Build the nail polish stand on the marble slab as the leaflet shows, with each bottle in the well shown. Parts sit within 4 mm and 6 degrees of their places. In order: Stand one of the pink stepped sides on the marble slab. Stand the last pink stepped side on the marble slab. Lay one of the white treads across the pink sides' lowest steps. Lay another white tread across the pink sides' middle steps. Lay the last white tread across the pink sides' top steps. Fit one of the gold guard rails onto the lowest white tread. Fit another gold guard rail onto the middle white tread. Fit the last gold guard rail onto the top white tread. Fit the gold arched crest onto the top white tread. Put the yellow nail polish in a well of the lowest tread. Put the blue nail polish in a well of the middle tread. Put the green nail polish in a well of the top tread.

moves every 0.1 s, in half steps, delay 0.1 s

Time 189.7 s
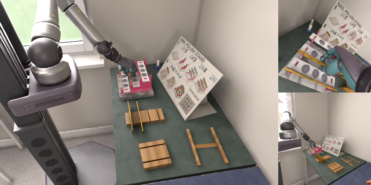C542 R481672483505600504599494511015t515532624i524562626m506562625r490540566l479539559e400551485

R499466497
R500456494
R501452475
R503454448499500502500e515450467
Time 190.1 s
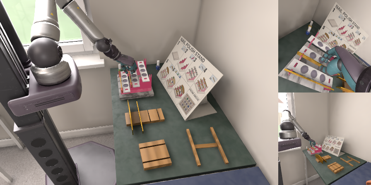C542 R481666482505600504599494511015t515532624i524562626m506562625r490540566l479539559e400545482

R512468410e544458474
R520486379499498504500e578474483
R526506358e605496496
R528520352497498503500
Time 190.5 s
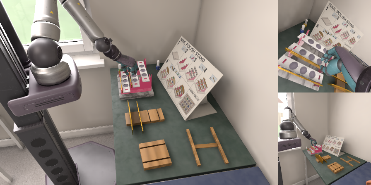C542 R483662469504600504599495512015t515532624i524562626m506562625r490540566l479539559e405540479

R529532350497498503500
R530538353497498503500
R530544353499498504500e662576499
R531548355499498504500e663592489
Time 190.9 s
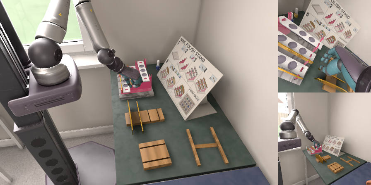C542 R489668443502600502599497513015t515532624i524562626m506562625r490540566l479539559e433547480

R530554357e664608476
R529560365499498502500e659614461
R524560389499498502500e629606461
R519556419
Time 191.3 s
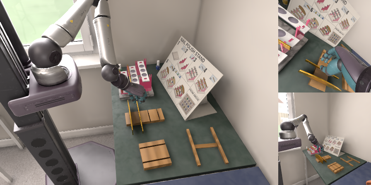C542 R494677422501600501599499514015t515532624i524562626m506562625r490540566l479539559e457564475

R510540452
R505524476
hold
hold
